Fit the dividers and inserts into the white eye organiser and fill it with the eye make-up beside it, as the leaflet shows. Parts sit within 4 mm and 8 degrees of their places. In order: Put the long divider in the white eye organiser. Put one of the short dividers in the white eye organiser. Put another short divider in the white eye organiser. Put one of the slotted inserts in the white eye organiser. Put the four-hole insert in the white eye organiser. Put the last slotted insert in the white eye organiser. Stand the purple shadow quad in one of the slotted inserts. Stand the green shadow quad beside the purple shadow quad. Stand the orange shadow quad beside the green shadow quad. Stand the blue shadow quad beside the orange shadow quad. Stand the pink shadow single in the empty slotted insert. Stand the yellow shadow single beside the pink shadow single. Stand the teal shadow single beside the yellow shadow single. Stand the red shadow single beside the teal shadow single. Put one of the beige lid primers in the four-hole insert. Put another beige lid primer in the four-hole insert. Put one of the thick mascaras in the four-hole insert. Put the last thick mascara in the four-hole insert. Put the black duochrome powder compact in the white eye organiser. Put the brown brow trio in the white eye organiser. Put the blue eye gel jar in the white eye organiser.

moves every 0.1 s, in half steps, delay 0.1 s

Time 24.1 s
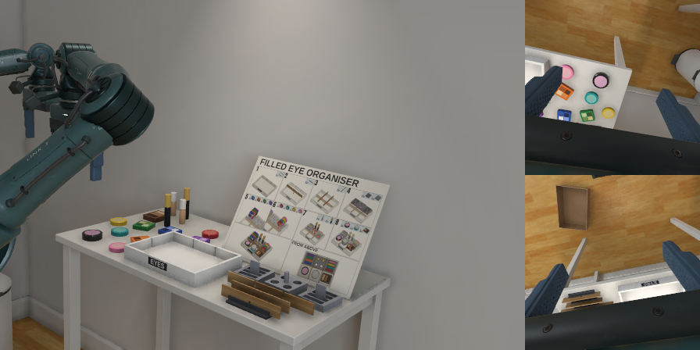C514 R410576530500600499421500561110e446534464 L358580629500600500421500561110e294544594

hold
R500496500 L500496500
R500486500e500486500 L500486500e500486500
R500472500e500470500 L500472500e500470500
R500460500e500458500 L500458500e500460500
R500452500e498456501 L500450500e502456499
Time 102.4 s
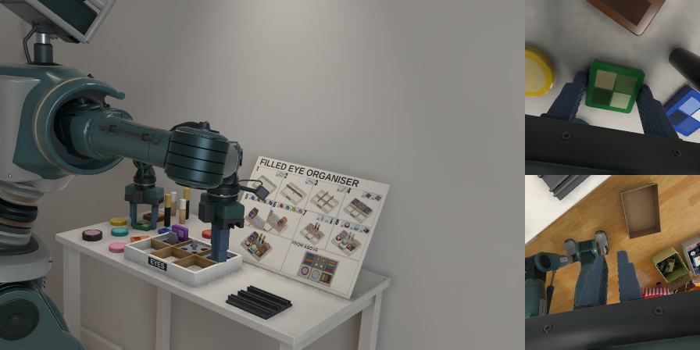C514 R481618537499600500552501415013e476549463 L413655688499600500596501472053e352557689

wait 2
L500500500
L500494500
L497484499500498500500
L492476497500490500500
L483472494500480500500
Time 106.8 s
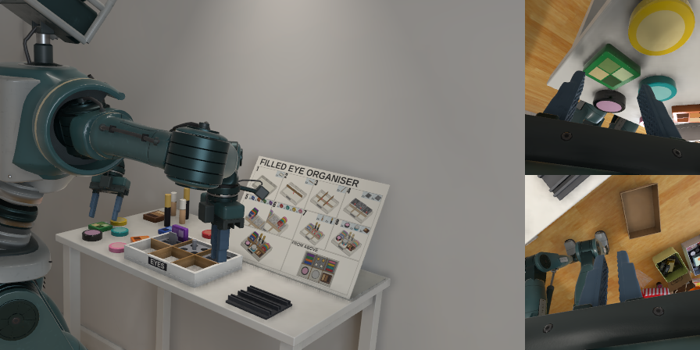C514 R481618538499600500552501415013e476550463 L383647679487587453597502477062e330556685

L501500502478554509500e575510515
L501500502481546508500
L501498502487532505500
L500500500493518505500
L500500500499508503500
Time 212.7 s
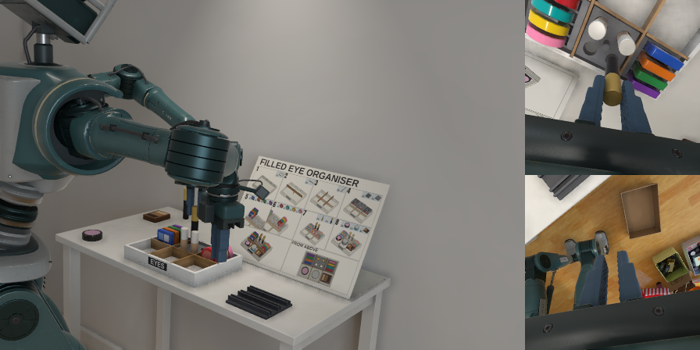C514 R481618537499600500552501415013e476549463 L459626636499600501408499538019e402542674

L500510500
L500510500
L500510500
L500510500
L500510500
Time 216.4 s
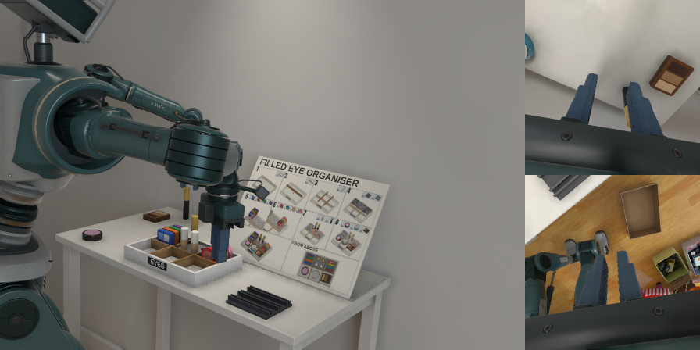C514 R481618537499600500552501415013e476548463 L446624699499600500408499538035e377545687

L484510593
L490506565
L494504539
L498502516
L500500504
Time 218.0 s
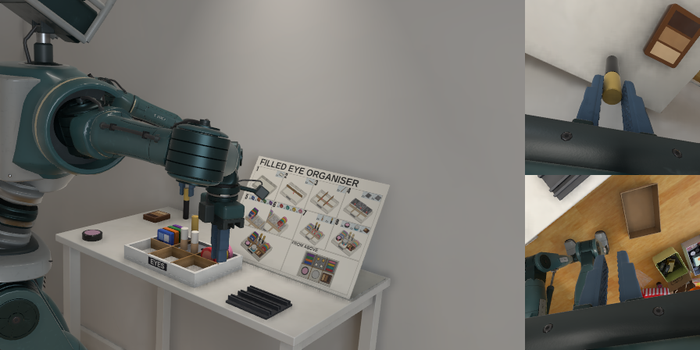C514 R481618537499600500552501415013e476549463 L442635718499600500408499538020e380554686

L500500500
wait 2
L502492495
L505482485
L509470464
L515460440
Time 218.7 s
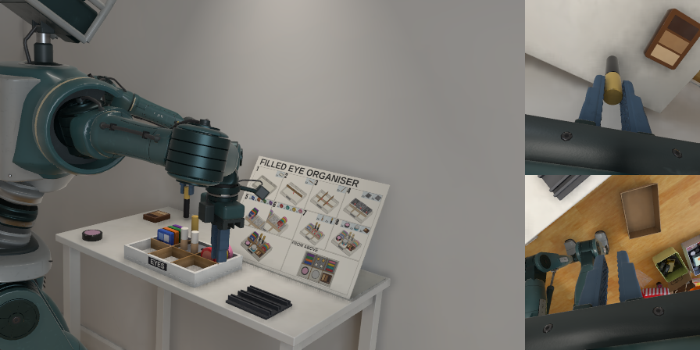C514 R481618538499600500552501415013e476549463 L442633716499600500408499538019e379553686

L521454414
L527452392e501460497
L530454382e514458492
L531454380
L531456380
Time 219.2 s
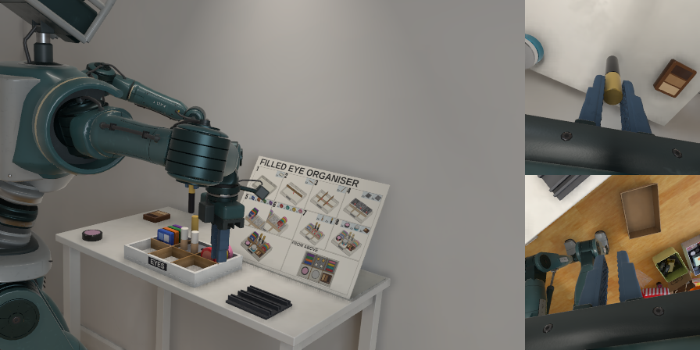C514 R481619537499600500552501415013e476549463 L451620686499600501408499538019e380541685

L532456381
L530456382
L531454380
L530454378e555468465
L530456382e558464457
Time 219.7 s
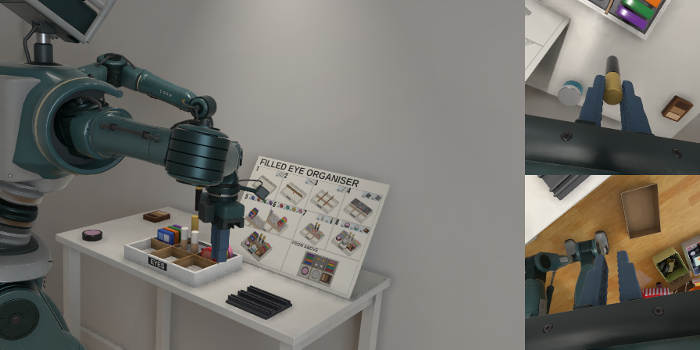C514 R481618537499600500552501415013e476549463 L459609658499600501408499538019e389536681

L529462387
L528476398
L520504423
L513532447
L507562474
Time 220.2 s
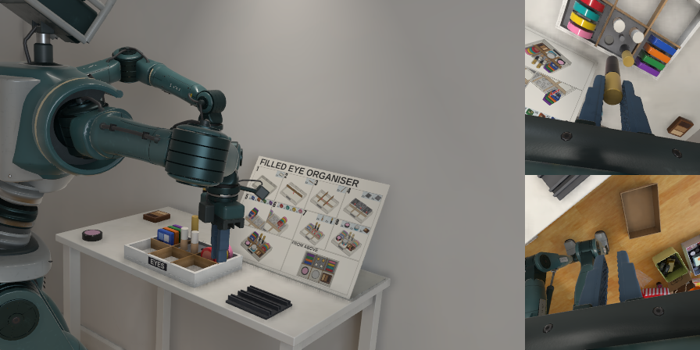C514 R481618537499600500552501415013e476549463 L466604632499600501408499538019e404530670

L503580490
L500582500
L500572500
L500552500e507522497
L500532500
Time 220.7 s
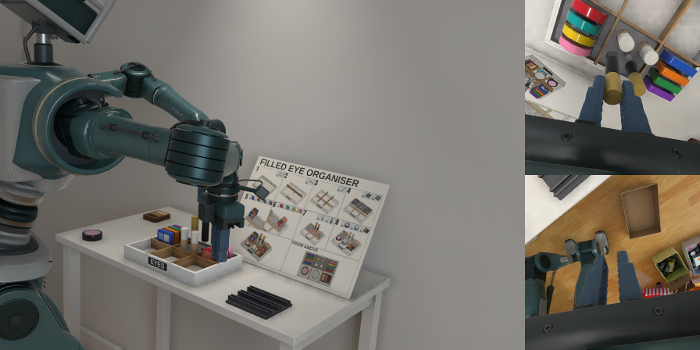C514 R481618538499600500552501415013e476549463 L467623630499600501408499538019e409540668

L500514500
hold
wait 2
L501502502
L502506504
L501510502
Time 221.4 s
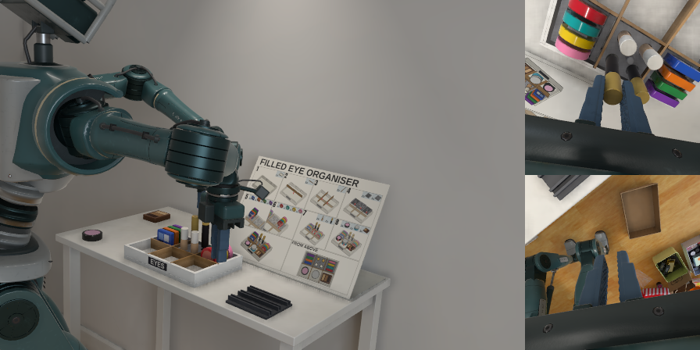C514 R481618537499600500552501415013e476549463 L467626630499600501408499538019e410542667

L500510500
L500510500
L500510500
L500510500
L500508500
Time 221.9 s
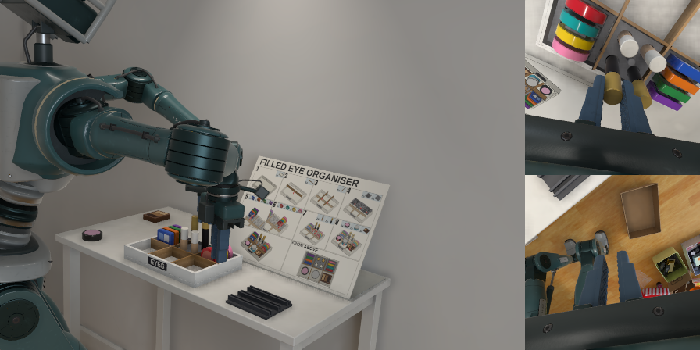C514 R481618537499600500552501415013e476549463 L467629630499600501408499538019e410544667

L500508500
L500510500
L500510500
L500510500
L500510500
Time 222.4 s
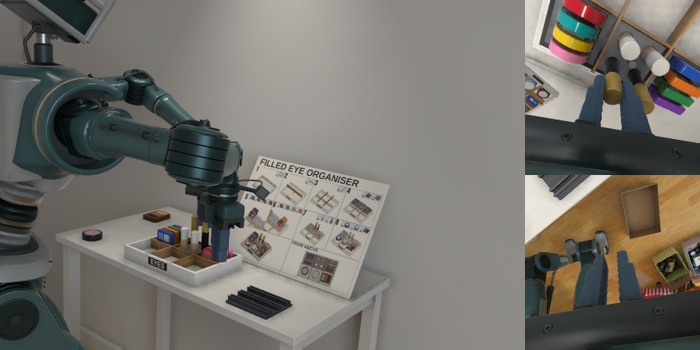C514 R481618537499600500552501415013e476549463 L467632630499600501408499538019e411545667

L500508500
L500506500
hold
hold
L500502500500500500510
L500502500500500500505
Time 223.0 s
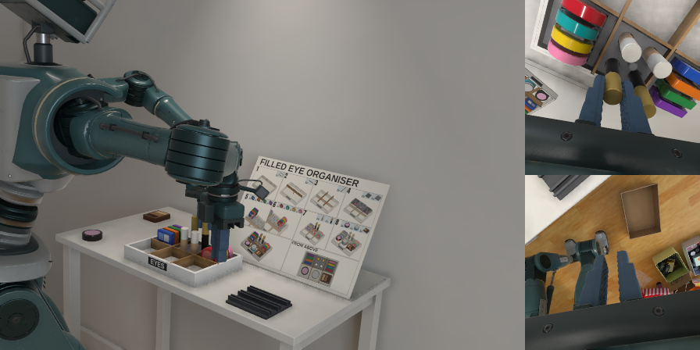C514 R481618537499600500552501415013e476549463 L467633630499600501408499538020e411546667

hold
hold
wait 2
L498492501
L498480501
L502460499
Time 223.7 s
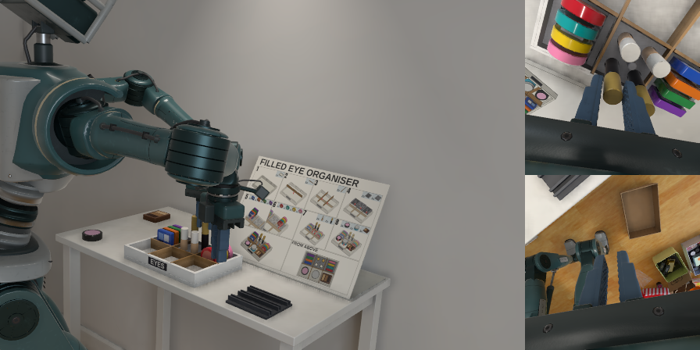C514 R481618537499600500552501415013e476549463 L467631630499600501408499538024e410545667

L500444500
L488438503
L471446509501500502540
L448472517501500502540
L426502526498500501540e447482539
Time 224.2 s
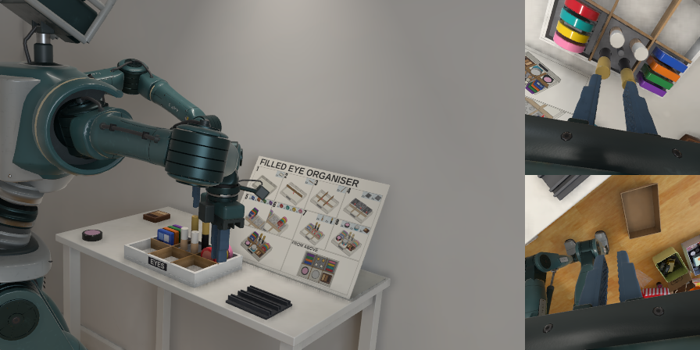C514 R481618537499600500552501415013e476549463 L461618632499600501408499538036e404537671

L406526534498500501537
L392538537
L388544537
L386546538
L388544539
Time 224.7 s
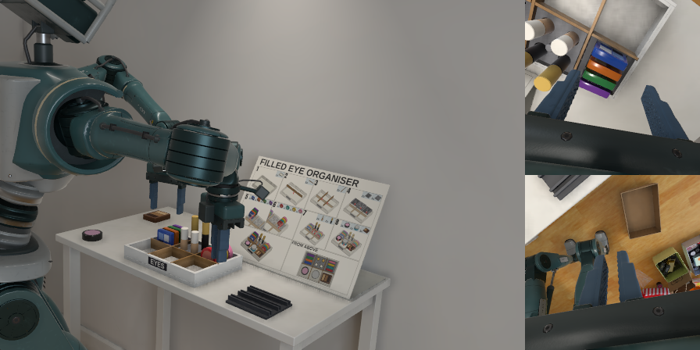C514 R481618537499600500552501415013e476549463 L433628641499600501408499538073e383539684

L388544537e386554538
L390544536e372566530
Re502502499 L387546540e360560516
L391544540e353552499
L392542537502500499500e353538484
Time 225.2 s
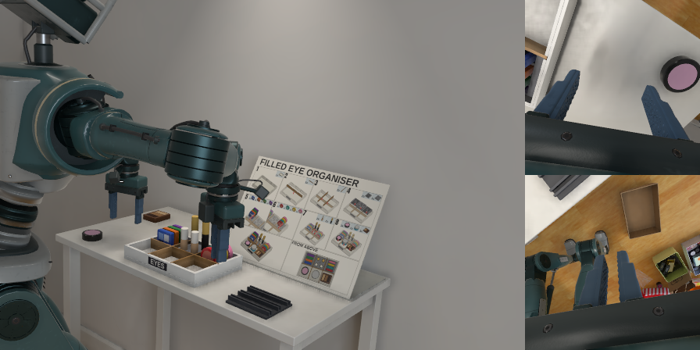C514 R481618538499600500552501415013e476549463 L405639650499600500408499539073e355550690

L401538534e372524472
L415534530e399508470
L440524522
L465514514
L483508507
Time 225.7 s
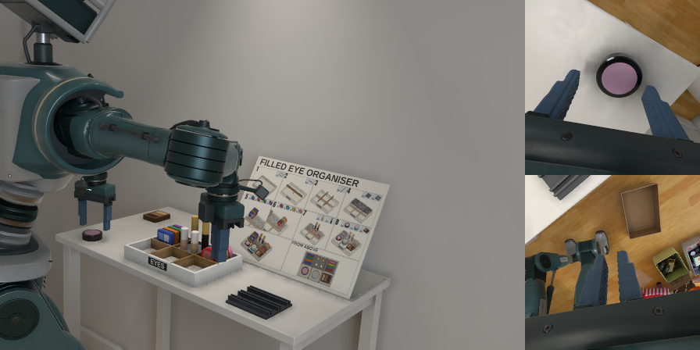C514 R481618537499600500552501415013e476549463 L383647657499600501408499539073e325555683

hold
L500500500
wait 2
L500506500
L500514500
L499524498
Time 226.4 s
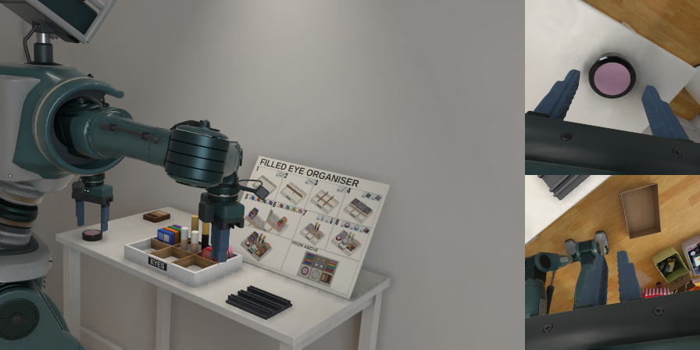C514 R481618537499600500552501415013e476549463 L382649657499600501408498539073e324556682

L501530497
L500526500
L500518500497500499479
L500508500
hold
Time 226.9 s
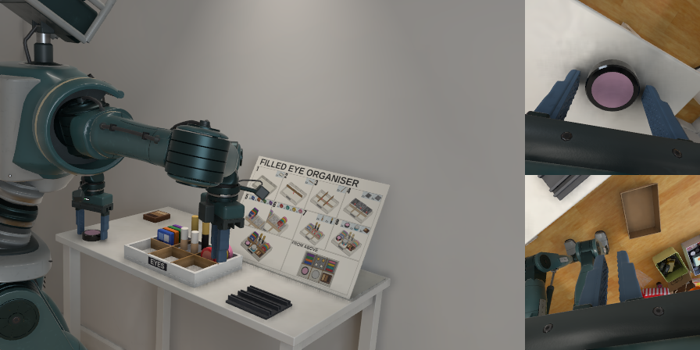C514 R481618538499600500552501415013e476549463 L382655657499600501408499539068e327557684

hold
hold
L504492498500498500500
L510484494500496500500
L528474480500490500500e517508506
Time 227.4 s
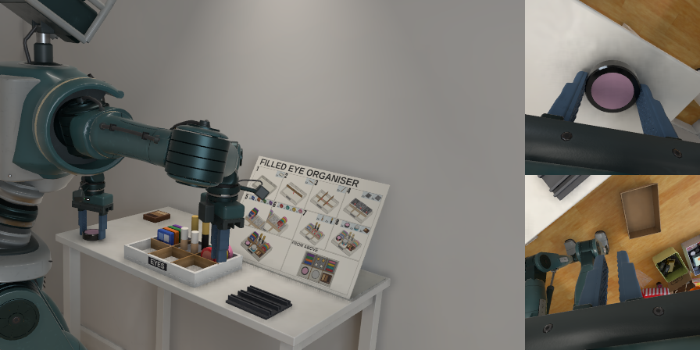C514 R481618538499600500552501415013e476549463 L383653657499600500407499537057e327557684

L548464465501484502500e547512515
L572460449501478502500e587516523
L590462440502472499500e616516524
L599468430500468500500
L602474428500468500500
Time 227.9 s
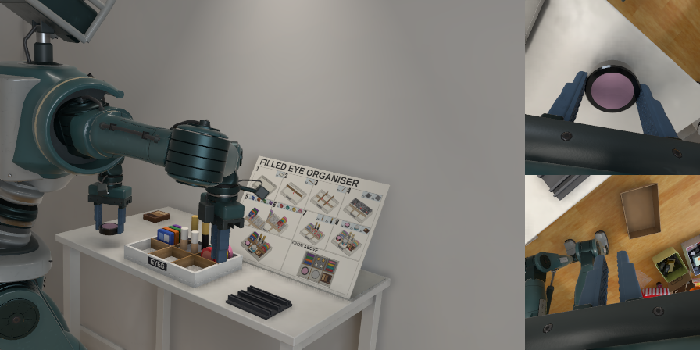C514 R481619537499600500552501415013e476549463 L400645645499600501402499519057e344560688

L602482428500468500500
L600488431499468498500
L586498441499472498500e605518470
L567506453499480498500
L542510470499488498500
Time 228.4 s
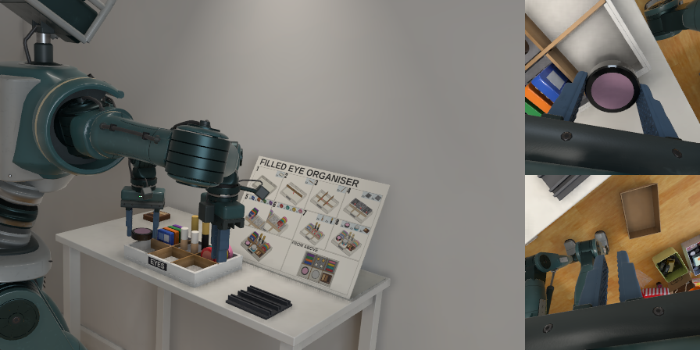C514 R481618537499600500552501415013e476549463 L428642627499600501400499490057e383567683

L520510485499492498500
hold
L502502499
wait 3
L498502501
L501506502
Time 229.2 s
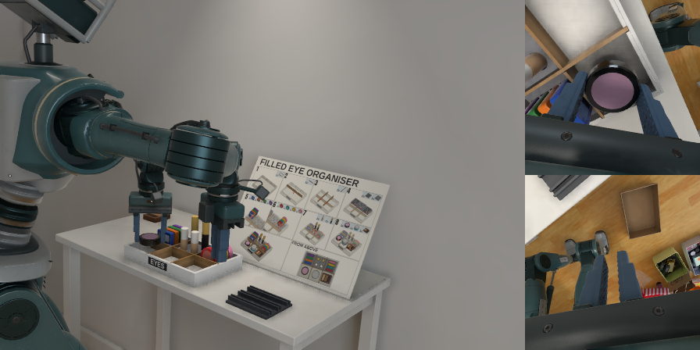C514 R481618538499600500552501415013e476549463 L430643625500600501401500487057e386569681

L501510502
L500510500
L500512500
L500512500
L500512500
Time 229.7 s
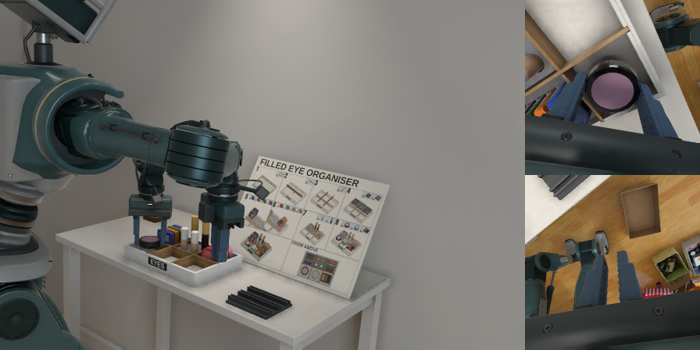C514 R481618537499600500552501415013e476549463 L430646625500600501401500487057e386570681

L500510500
L500510500
L500510500
L500512500
L500512500
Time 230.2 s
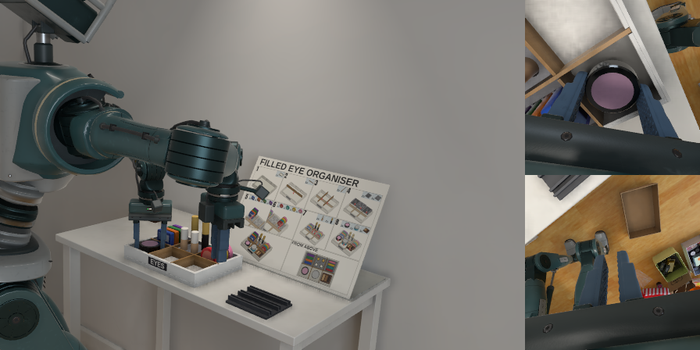C514 R481618537499600500552501415013e476549463 L430649626500600501401500487057e386572681

L500512500
L500510500
L500510500
L500510500
hold
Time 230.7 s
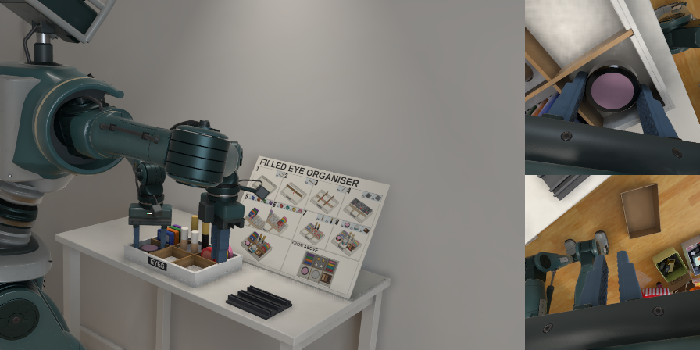C514 R481618537499600500552501415013e476549463 L430652626500600501401500487057e386574680

L500500500
hold
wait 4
L500500500500500500510
L500500500500500500505
hold
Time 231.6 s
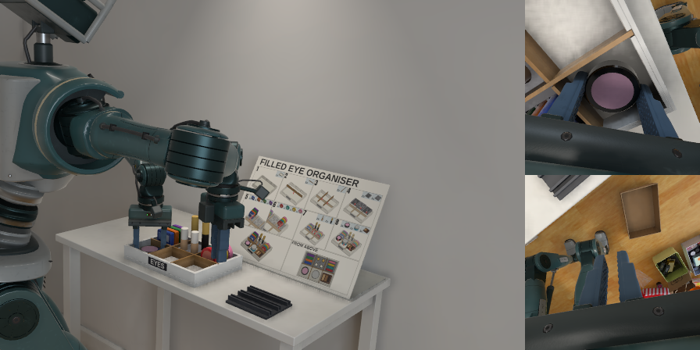C514 R481618537499600500552501415013e476549463 L430652626500600501401500487063e386574680

hold
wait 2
L500492500
L500480500
L500460500
L500444500500502500500
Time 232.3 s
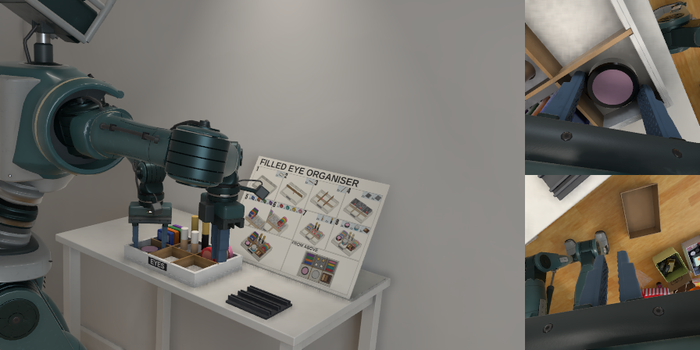C514 R481618537499600500552501415013e476549463 L430649626500600501401500487062e385573680

L500432506
L499430518501504502500
L495448541501510502500
L493468568500518500511
L491490594500524500500
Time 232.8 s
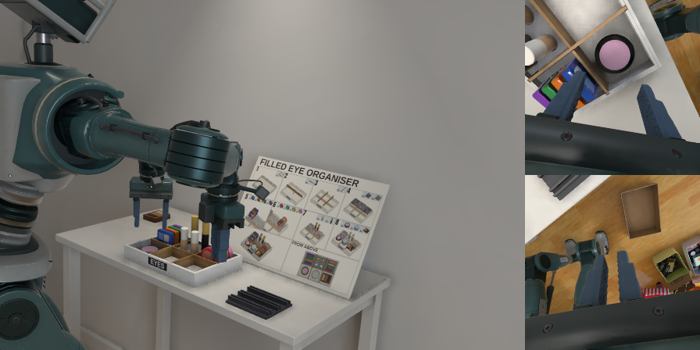C514 R481618537499600500552501415013e476549463 L429633634500600501400500495068e378562686

L489506610500526500500
L488514619500528500500
L490518623500530500500
L488522624501530502500e447484507
L487524622503530501500e454492504
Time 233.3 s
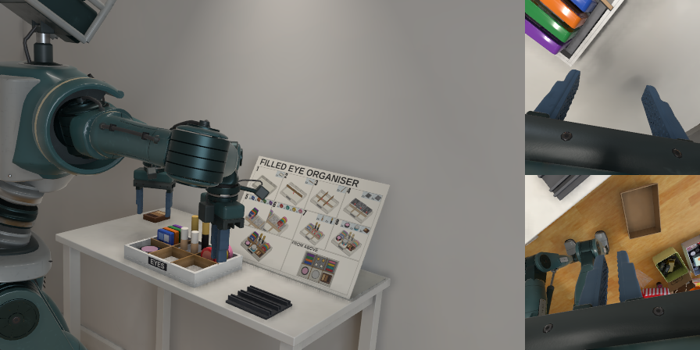C514 R481618537499600500552501415013e476549463 L426636662499600500402499518073e361559689

L489524621502530499500e466498501
L488528619500530500500e478500500
L487530622500530500500
L486530620502530499500
L489528606502528499500
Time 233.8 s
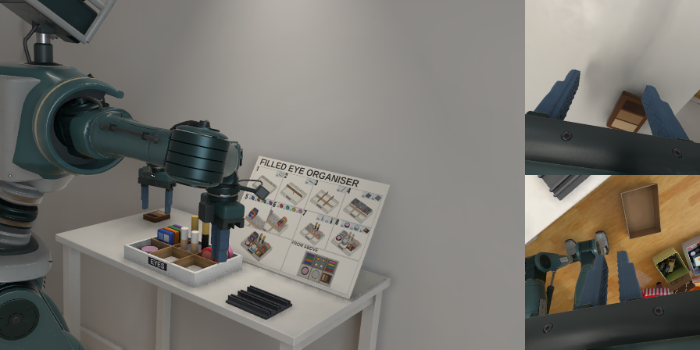C514 R481618537499600500552501415013e476549463 L421643694499600500410499543073e354558689

L493524589502522499500
L495518562500516500500
L496510538500510500500
L498504516
L500502504
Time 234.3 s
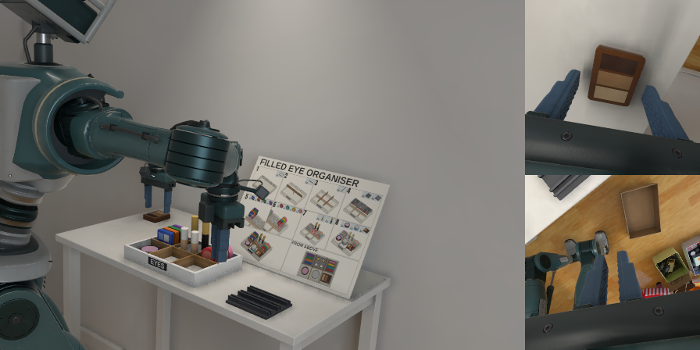C514 R481618538499600500552501415013e476549463 L419648712499600500418499557073e356561689

hold
hold
L500506500
L500514500
L497522499
L497526499
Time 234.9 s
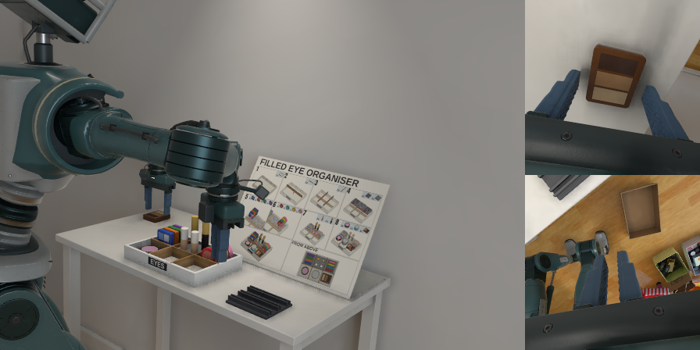C514 R481618537499600500552501415013e476549463 L419651712499600500418499557073e356562689

L500524500
L500518500500500500478
L500508500
hold
hold
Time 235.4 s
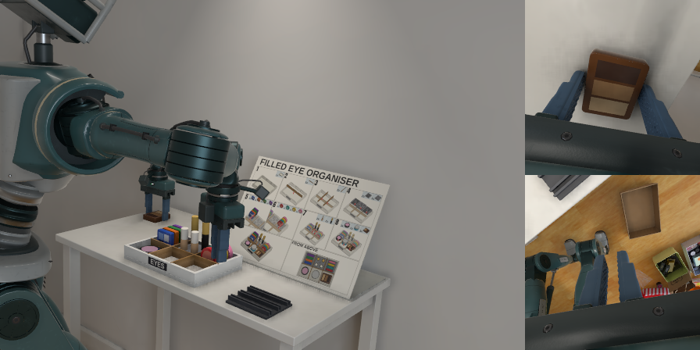C514 R481618537499600500552501415013e476549463 L418655712499600500418499557058e358564688

hold
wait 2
L501494497
L504484490500496500500
L512468471500488500500
L519456451500482500500
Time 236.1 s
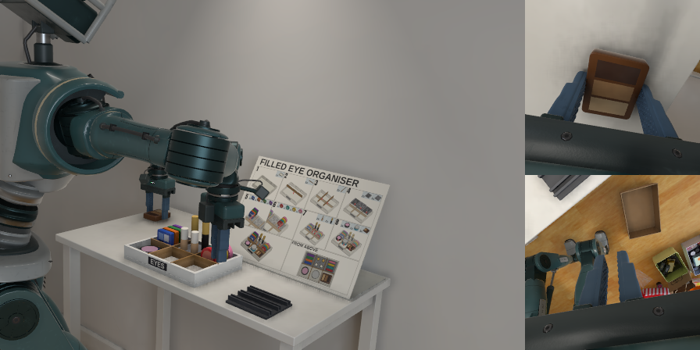C514 R481618538499600500552501415013e476549463 L420651710499600500416499554057e357563689

L526448427500474500500
L532446409500466500500
L537446399500462500500e516476502
L538448396498460501500
L540450391498458501500
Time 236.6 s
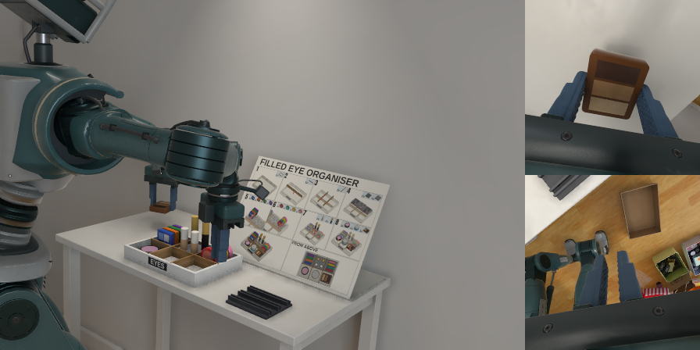C514 R481618537499600500552501415013e476549463 L429637686499600501403499526057e359557689

L538456392498458501500
L540458391500458500500
L541460388500456500500
L541462388500456500500
L541464388498456501500e580488478
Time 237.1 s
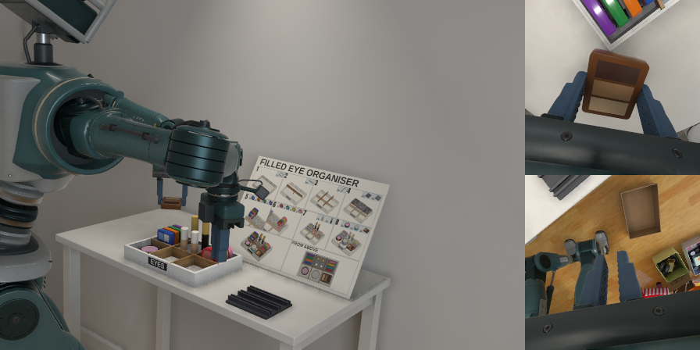C514 R481618538499600500552501415013e476549463 L441626656499600501401499486057e375556687

L540468391500456500500
L540472387500456500500
L541476384500456500500
L542478386499456498500
L542482386499456498500
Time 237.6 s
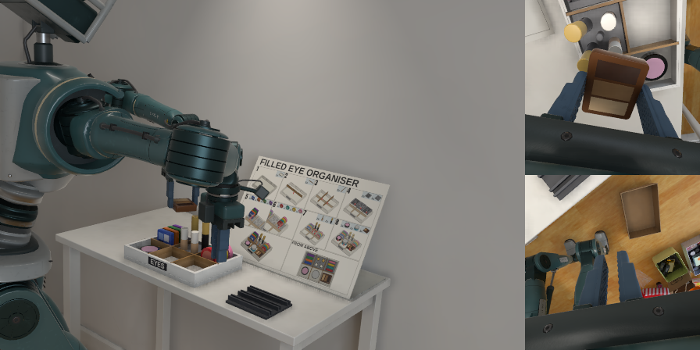C514 R481618538499600500552501415013e476549463 L451619630499600502412500452057e394554680

L543488388499456498500
L538498396500460500500
L533512411500464500500
L522534437499474498500
L515554462499484498500
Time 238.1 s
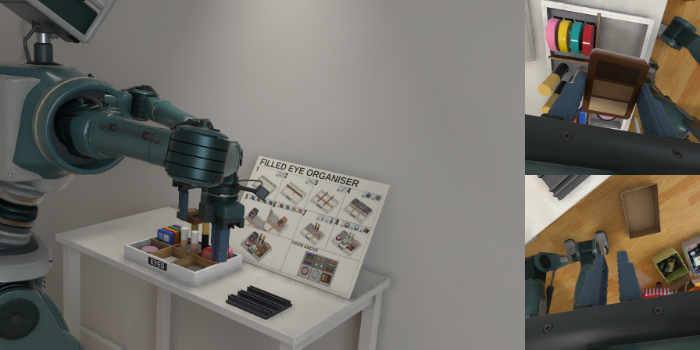C514 R481618537499600500552501415013e476549463 L462619603499600502435501424057e416556662

L506572483e510532481
L502580495
L500576500
L501564502
L499546503
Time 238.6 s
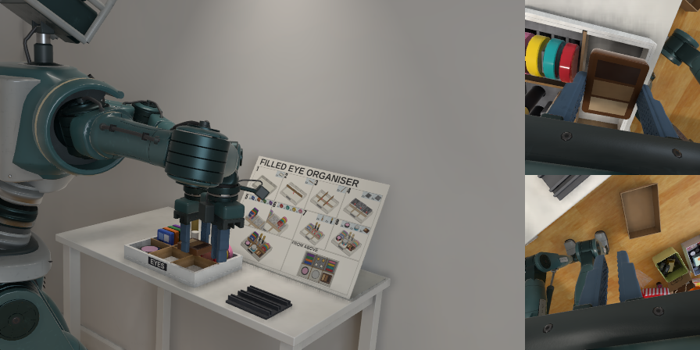C514 R481618538499600500552501415013e476549463 L463640599499600502439501421057e418567655

L500526500
L500512500
hold
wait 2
L500500500
L501504502497498499500
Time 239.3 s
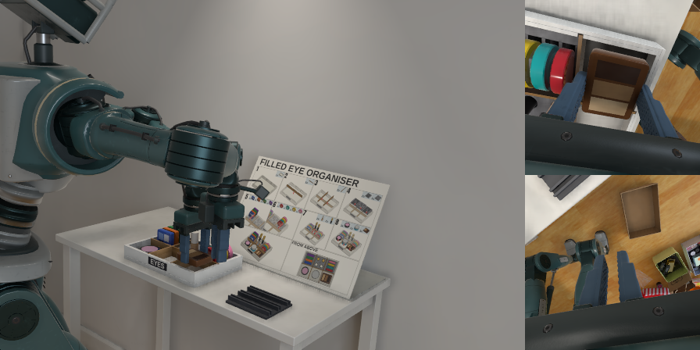C514 R481618537499600500552501415013e476549463 L463643600499600502439501421057e418569655

L501508502
L500510500
L500510500
L500510500
L500510500
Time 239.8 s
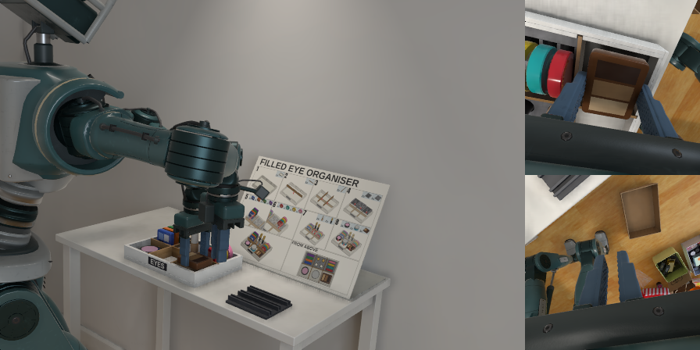C514 R481618537499600500552501415013e476549463 L463646600500600501439500421057e418570655

L500512500
L500512500
L500510500
L500510500
L500510500
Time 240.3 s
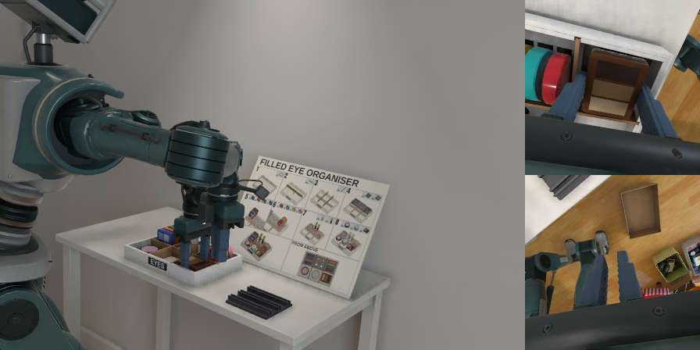C514 R481618537499600500552501415013e476549463 L463649600500600501439500420057e418572654

L500510500
L500510500
L500510500
L500510500
L500508500
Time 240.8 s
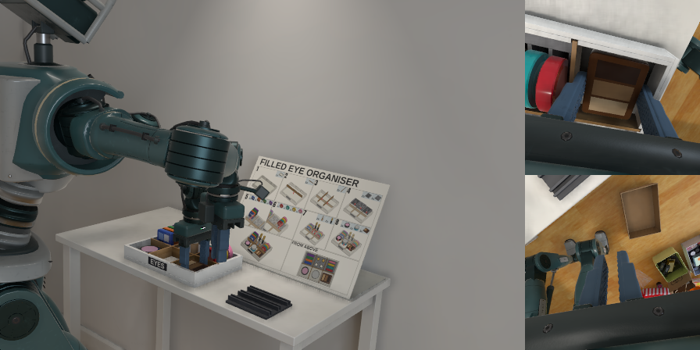C514 R481618537499600500552501415013e476549463 L463652600500600501439500421057e418573654

hold
hold
L500502500500500500510
L500502500500500500503
hold
hold
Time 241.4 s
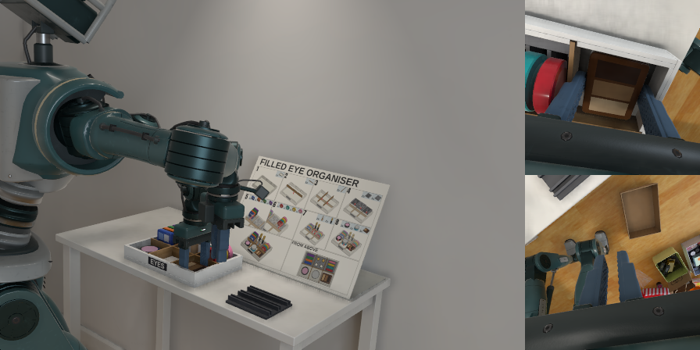C514 R481618537499600500552501415013e476549463 L463652600500600501439501421060e418574653

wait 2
L499492498
L499478498
L499454498
L500434500
L506422510500506500500
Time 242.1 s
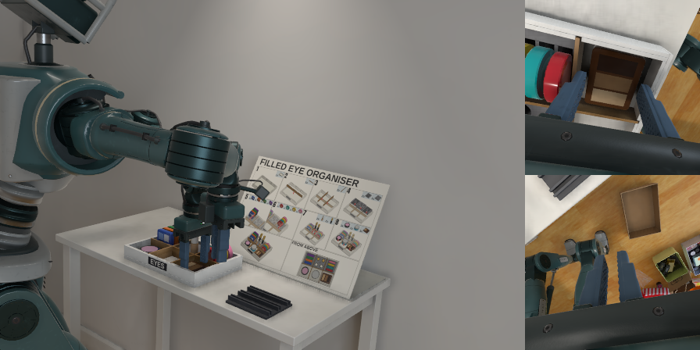C514 R481618538499600500552501415013e476549463 L463644600500600501439501421060e418569655

L514418524501514502511
L528422547503526503500
L542428567504536505500
L552432587506546504500
L556436596506554504500
